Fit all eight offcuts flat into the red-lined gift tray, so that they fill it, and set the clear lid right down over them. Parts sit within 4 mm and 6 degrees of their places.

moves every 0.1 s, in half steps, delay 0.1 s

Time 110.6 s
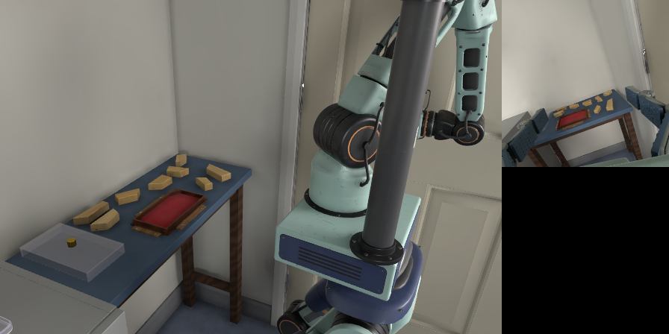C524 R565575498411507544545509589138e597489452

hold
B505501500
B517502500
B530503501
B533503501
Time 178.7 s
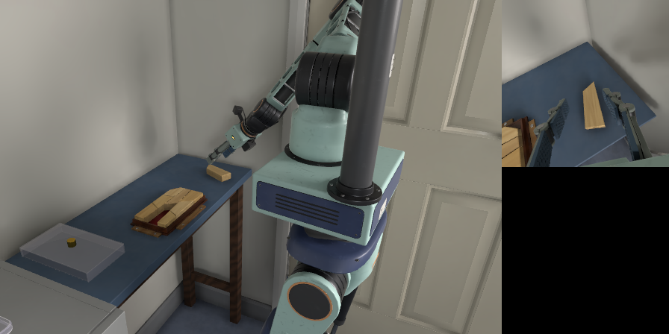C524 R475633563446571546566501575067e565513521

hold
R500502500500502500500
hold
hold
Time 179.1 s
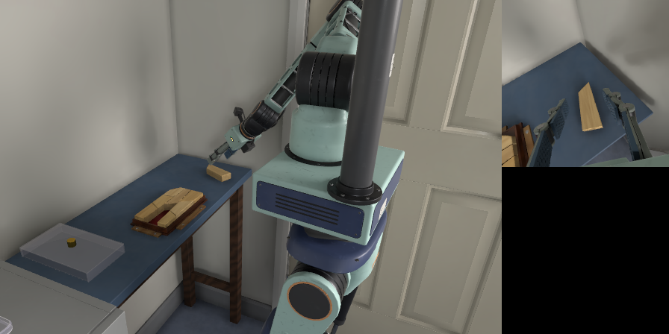C524 R476634564448570549569501572067e564514521

R495516502501500497485
R489534505500500496500
R489540505
R495534502
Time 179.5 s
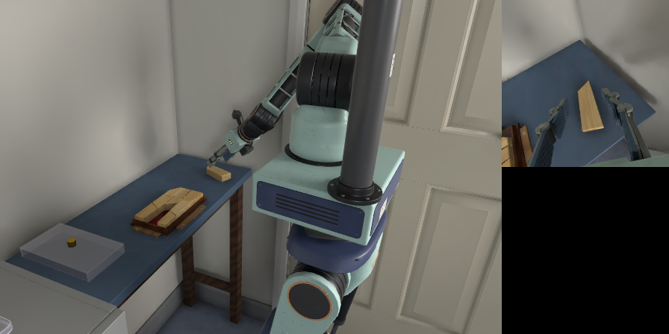C524 R475638565450571549569500572058e561517523

R498524501
R500516500
R500508500
hold
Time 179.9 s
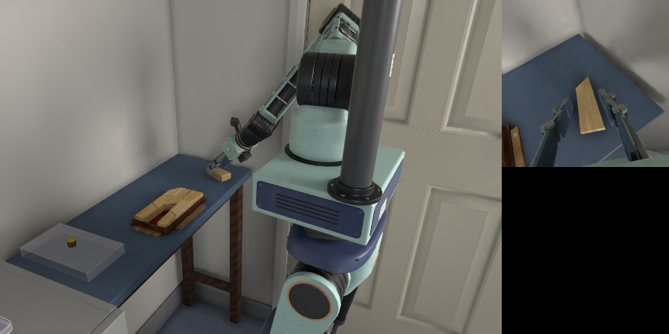C524 R474643565450571549569499572052e560522525

hold
R500500500500500500473
hold
hold
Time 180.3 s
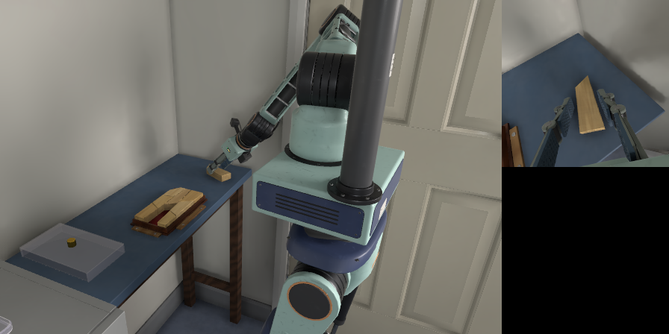C524 R474644565450571549569499572044e560523525

hold
hold
hold
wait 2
R496482491500504500500
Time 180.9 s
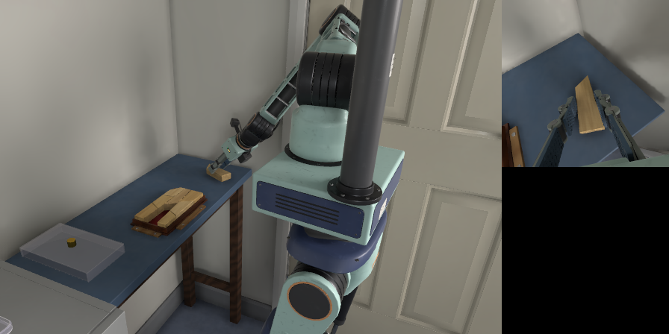C524 R474644565450571549570499572036e561523525

R490462478500510500500
R479454457500520500500
R469460439500528500500
R462468423500534500500e415484507
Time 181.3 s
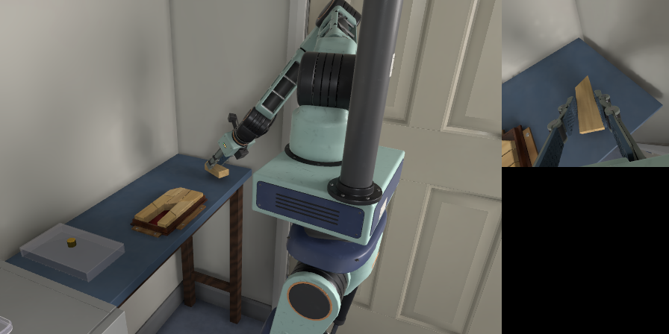C524 R472637560454571553575500566036e556516524

R456474410500540500500
R454480406502542499500
R456486406501542497500
R456490406500542500500
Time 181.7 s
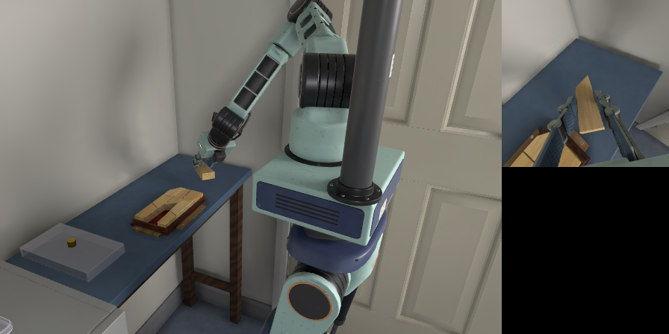C524 R463631541470571564591500542036e536517526

R453492403500544500500
R454496406500544500500
R454500405500544500500
R454502405500544500500
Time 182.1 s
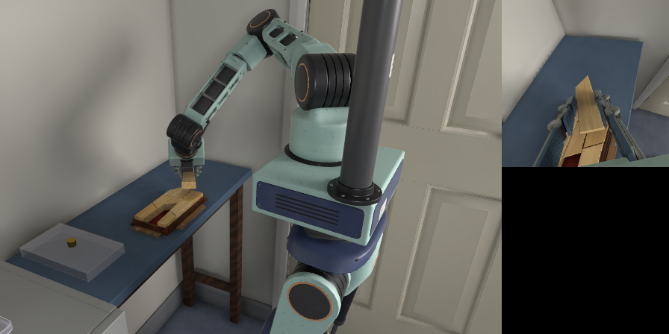C524 R453629521492571569599500511036e509528523

R454506406500542500500e386550439
R458510414500538500500
R462512425500532500500
R472514440500526500500
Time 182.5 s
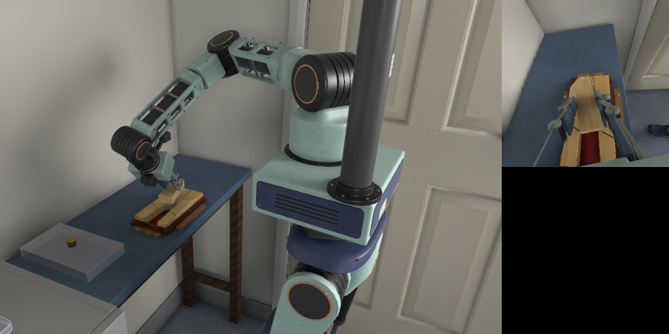C524 R443630501515571569598500479036e485540511

R479516452501520502500
R484516470499512503500
R492514486498506501500
R497508497e467438471
